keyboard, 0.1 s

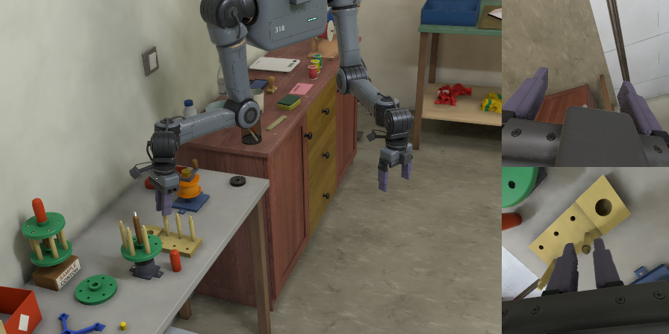R -328 976 1501, -13 99 -10, -60 0 80, 24. L 381 995 1614, 0 100 0, -80 0 -60, 94. Base. Camera 1092, -3 49 87, 100 7 0

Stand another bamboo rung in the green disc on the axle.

R> f8
